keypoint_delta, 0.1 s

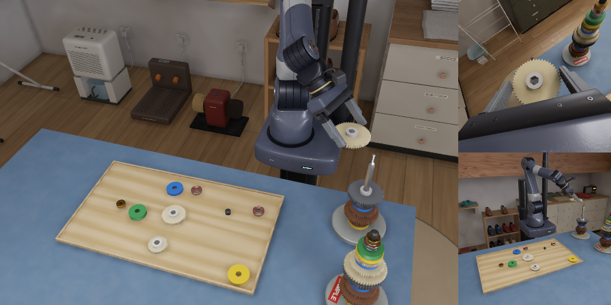R 258 697 811, 53 71 -46, -65 -1 -76, 92. Base. Camera 1017, -4 68 73, 100 6 0

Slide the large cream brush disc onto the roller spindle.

R532503470495497494508498508 B500500500
